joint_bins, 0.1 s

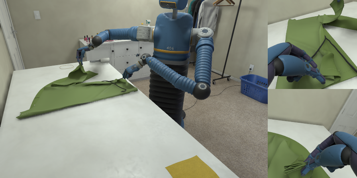R joints 109 122 -106 140 31 -87 112, 361 -722 176, 41 -14 -90, 3 -98 17, 5, tips 10 18 145, 17 36 140, 6 41 71, -9 35 58. L joints 64 7 -89 129 31 -74 91, 297 -313 72, -30 -40 -86, -80 60 0, 13, tips 17 -22 144, 15 -64 142, 6 -34 80, -9 -31 70. Torso joints 332. Camera 1633 191 682, -85 -28 -45, -32 95 1

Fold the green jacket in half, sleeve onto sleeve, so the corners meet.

128 141 121 131 118 137 137 0 128 128 128 128 128 128 128 128 128 128 128 128 128 128 128 128 128 128 128 27 128 128 128 128 128 128 128 128 128 128 128 128 128
